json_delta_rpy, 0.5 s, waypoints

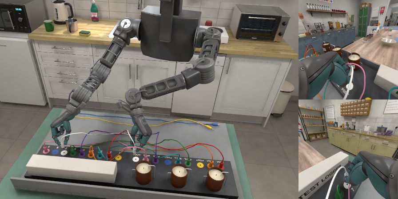R 779 -283 118, 45 24 -86, 56 -83 6, 2, tips 16 35 124, 16 59 125, 7 45 62, -10 43 56. L 714 34 124, 47 -16 -87, -37 -93 -3, 1, tips 19 -35 124, 16 -58 125, 6 -45 62, -10 -43 56. Base. Camera 1387 269 899, -78 -21 -59, -28 96 3

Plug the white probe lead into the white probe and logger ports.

{"right": {"position": {"x": -2.7, "y": -5.0, "z": -8.0}, "rotation": {"roll": 4.3, "pitch": -1.8, "yaw": -2.8}, "grip": 0.00, "thumb": {"thumb_x": -0.2, "thumb_y": 11.0, "thumb_z": -3.2}, "index": {"index_x": 1.3, "index_y": -8.4, "index_z": -2.7}, "middle": {"middle_x": 0.0, "middle_y": -0.7, "middle_z": 0.8}, "ring": {"ring_x": 0.0, "ring_y": -0.8, "ring_z": 0.6}}, "left": {"position": {"x": -4.4, "y": 0.8, "z": -14.0}, "rotation": {"roll": -3.4, "pitch": -3.0, "yaw": 2.4}, "grip": 0.00, "thumb": {"thumb_x": -2.7, "thumb_y": -9.1, "thumb_z": -3.0}, "index": {"index_x": 1.9, "index_y": 9.5, "index_z": -3.1}, "middle": {"middle_x": 0.0, "middle_y": -0.1, "middle_z": 0.0}, "ring": {"ring_x": 0.0, "ring_y": 0.8, "ring_z": 0.6}}, "base": {"forward": -0.5, "left": -0.1, "turn_left": 0.0}}
